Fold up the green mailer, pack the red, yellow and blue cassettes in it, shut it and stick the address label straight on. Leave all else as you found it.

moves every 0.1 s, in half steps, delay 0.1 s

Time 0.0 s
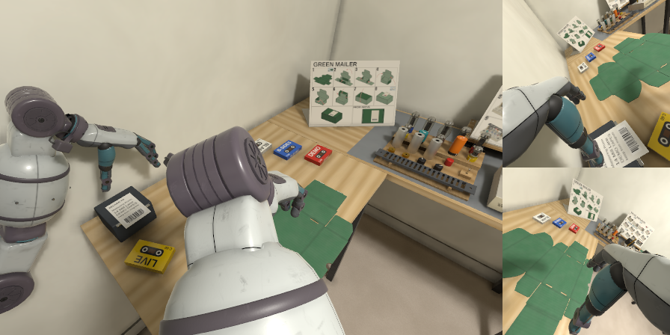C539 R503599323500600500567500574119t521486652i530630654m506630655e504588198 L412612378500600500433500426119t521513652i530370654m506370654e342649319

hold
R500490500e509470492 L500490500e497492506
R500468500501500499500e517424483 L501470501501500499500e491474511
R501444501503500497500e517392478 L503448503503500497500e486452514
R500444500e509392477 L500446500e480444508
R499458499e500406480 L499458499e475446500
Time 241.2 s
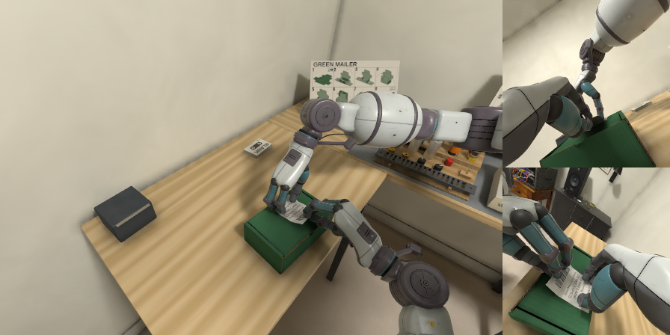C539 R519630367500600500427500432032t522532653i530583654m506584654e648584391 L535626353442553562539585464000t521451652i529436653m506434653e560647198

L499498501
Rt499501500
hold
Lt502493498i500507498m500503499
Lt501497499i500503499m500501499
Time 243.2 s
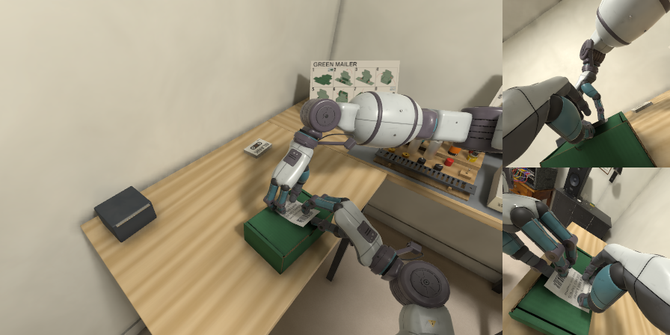C539 R519630367500600500427500432031t522532653i530584654m506584654e648584391 L535626353442553562539585464021t521466654i529424654m506424654e560647199

hold
L499500501t500497500
Rt499502500
hold
L500500500t500500499i500498500m500498500
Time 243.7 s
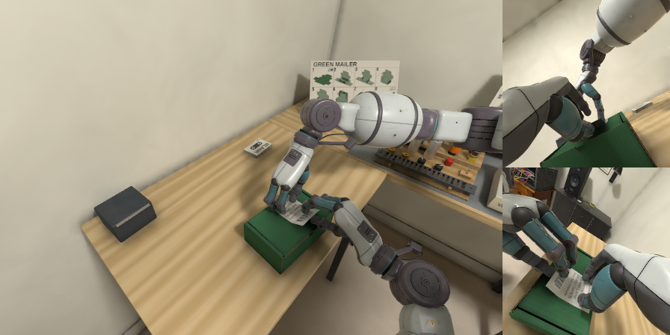C539 R519630366500600500427500432031t521532653i529583655m506584654e648584391 L535625353442553562539585464018t521462654i529424654m506424654e560647199

L503496494t500505499i500494500m500494500
R500510500i500502500 L506492489t500509500i500491500m500491500
L509490480i500491500m500492500
Ri501502500 L512492472m500495500e500500475
L512494458e497496460
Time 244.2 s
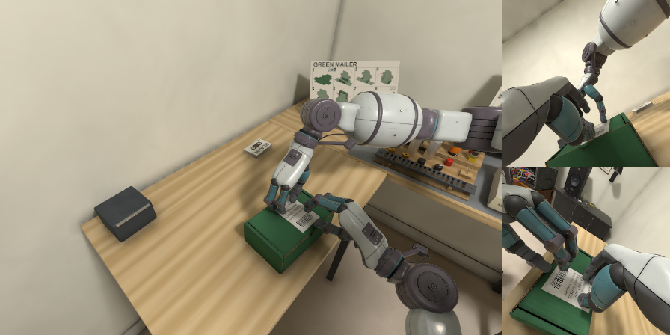C539 R520630366500600500427500432031t521532653i529584655m506584654e648584391 L537624350442553562539585464035t521470653i529414654m506415654e561647197

L503500446
L475518440509502497500
Ri500500501 L444538443516506493500
Rt500501500i500499500 L432546454521504490500e447478429
L439542470521500490500
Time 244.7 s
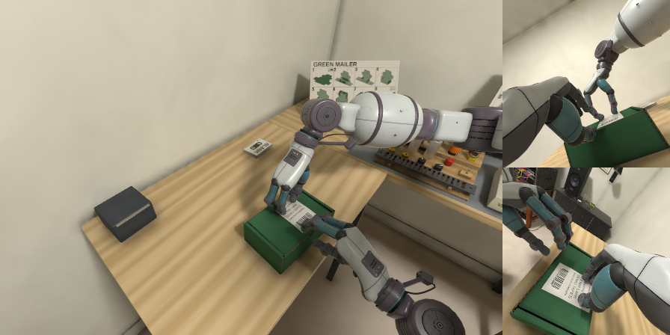C539 R520630366500600500427500432031t521533653i530585655m506584654e648584391 L531628336445550567541586469037t521471653i529413654m506414654e556644181

R504510499t500501500 L458532486523498489500
R510510496 L472520494521498490500
R514510489 L484510498514498494500
R520510480t502500500 L493504499506498497500
R524510473t504500501i499500500
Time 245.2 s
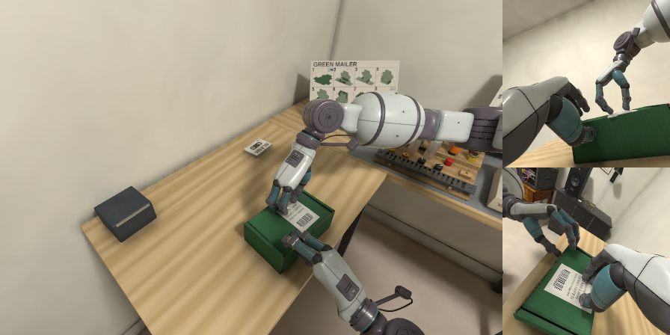C539 R521630365500600500427500432030t518533653i530584655m506584654e649585391 L523633333448542575548586484037t521471653i529413654m506414654e550642174

R530510471t504499501
R531510469t505499501
R531510469
R527510471t505498500i501500500
R526510475t505498500
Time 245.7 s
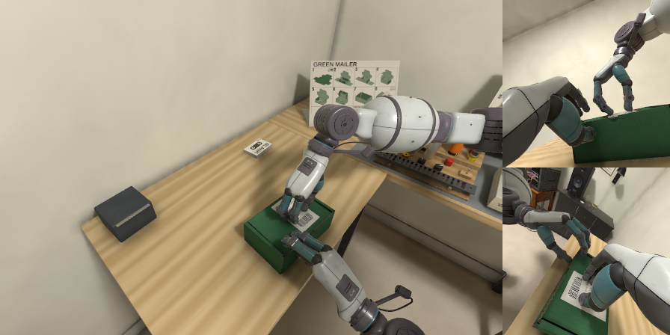C539 R528630358500600501427500432030t520534653i529584655m506584654e655585390 L523633333448542574548586485037t521471653i529413654m506413654e551642174

R519510482t505498500
R513508487e517496500
R509508492t503498501
hold
hold
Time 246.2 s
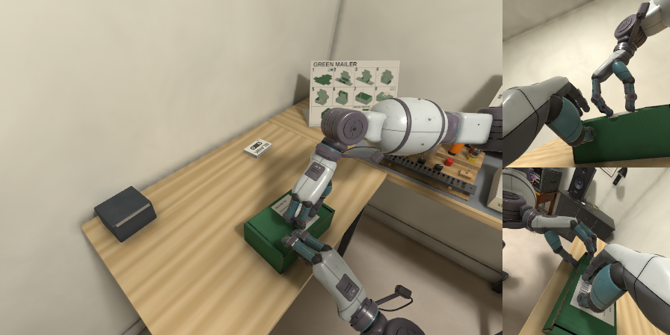C539 R531630354500600500427500432031t522532653i530584655m506584654e659584390 L523633333448542574548586485037t521471653i529413654m506413654e551642174

R503508500
hold
Rt502498500
R500508503 L500492494t500503500i500498500m500497500
R496508507 L502474479t500506500i500494500m500493500
R487508515497502500500t501498501 L499456467496502501500t500509500i500491500m500490500
R479506524t499498501 L490444462491504503500t500511500i500489500m500489500e472482460
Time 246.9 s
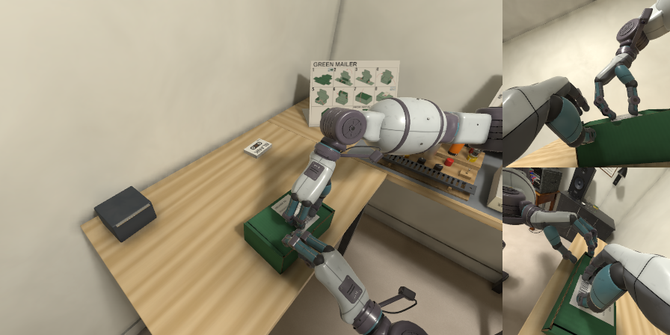C539 R530630355500600500427500432031t525532653i530584655m506583654e658584390 L523629330448543574548586484045t521475653i529409654m506409654e551641172

R470506535497500497500t496498501 L475438463484508504500t500512500i500489500m500489500e448474459
R464506541t495498500 L458434466476512507500t500510500i500491500m500491500e420462458
R463508542497500497500t494498500 L449432468469516508500i500494500e396450465
R464508538496500499500t494499500 L452432469469516508500e379440471
R471508534496500499500 L461440471473514507500
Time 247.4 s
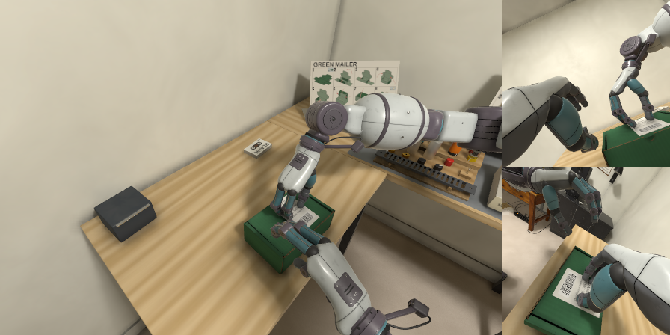C539 R523630363503600497427500432032t524531654i530584655m506583654e651584391 L515613321453554569541583463073t521489653i530395654m506395654e535633162

R480508525t495499500 L472456480480512506500
R489510517499500499500t495499500 L482474490486508503500
Rm500502501 L492490497
Rt496499500
Rm499502502
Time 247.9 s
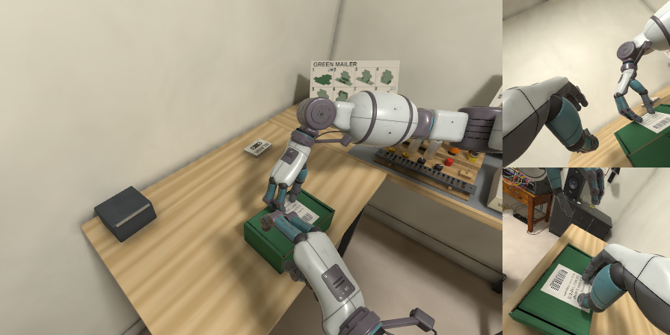C539 R519630367504600496426500432031t521532653i530584655m506583654e646585391 L509605316455562565535578449074t521489653i530395654m506395654e515622159

R499510504
Rm499502502
Rm500503502
L496502504
Rt498500500m500504502
Rt499500500 L497502503
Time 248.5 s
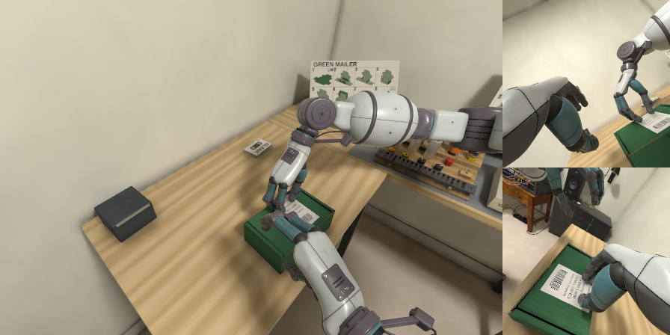C539 R519630367503600496427499432031t520532653i530584655m506582654e646585391 L509605317455562565535579449074t521489653i530395654m506395654e515622159

hold
Rm499505502
R500508503t500499500i500501500m499506502
R503488506t500495500i500504500m499510502
R506464509t500490500i500508500m499515502
R517446514t501489500i500510500m500514500
R534446523500502503500t501489500i500511500m501508499
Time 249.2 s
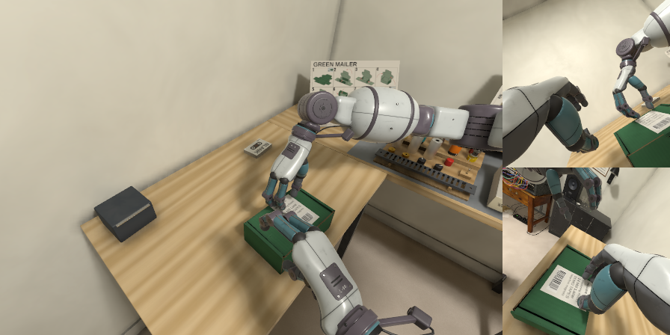C539 R520625368503600496427499432046t520526653i530589655m505594656e646583392 L509605317455562565535579449074t521489653i530395654m506395654e515622159

R556452537499504504500t501490500i500511500m501506499
R575460550499504504500t501490500i499511500m500506499e582462509
R583464559499504504500e592458508
R583466559499506504500i500504500e592458502
R580466556499506504500t500498500e589458496
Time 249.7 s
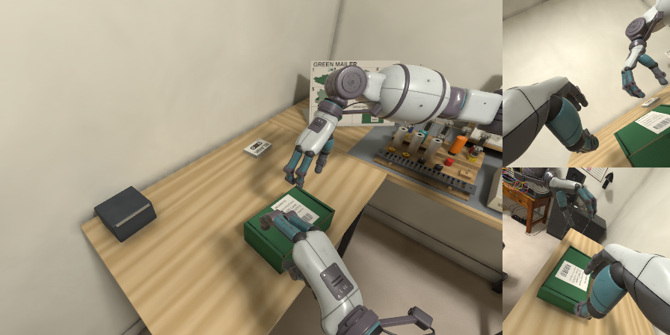C539 R536613380499600495424496435072t521512653i530605655m505605655e663575394 L509605317456562565535579449074t521489653i530395654m506395654e515622159

R580462556499504504500e586454494
R577466553499504504500e579456492
R570472549499504504500e572458491
R555476539499504504500
R537484526
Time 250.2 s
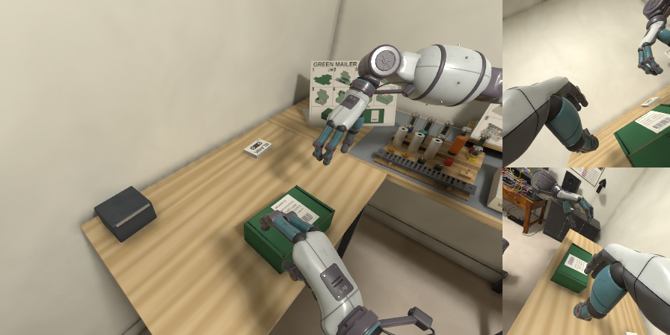C539 R556604393493600495422491438074t521510653i530605655m505605655e685563392 L509605317455562565535579449074t521489653i530395654m506395654e515622159

R518494513
hold
hold
hold
hold
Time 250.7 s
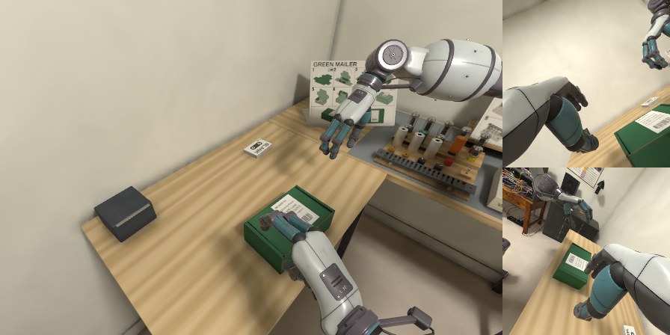C539 R559603396493600494421491439074t521510653i530605655m505605655e690560391 L509605317455562565536579449074t521489653i530395654m506395654e515622159

hold
hold
hold
hold
hold
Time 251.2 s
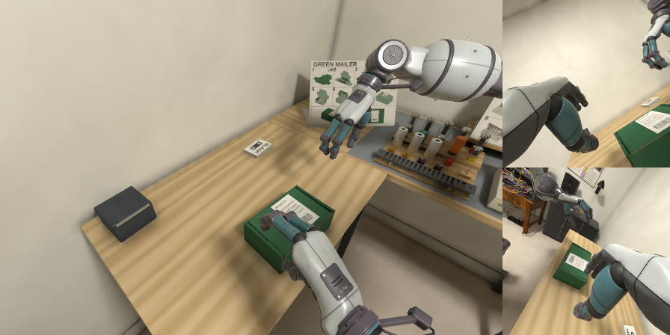C539 R559603396493600494421491439074t521510653i530605655m505605655e690560391 L509605317455562565535579449074t521489653i530395654m506395654e515622159

hold
hold
hold
hold
hold
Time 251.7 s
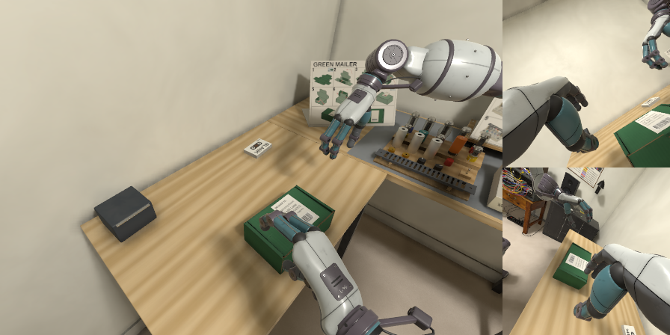C539 R559603396493600494421491439074t521510653i530605655m505605655e690560391 L509605317455562565535579449074t521489653i530395654m506395654e515622159

done
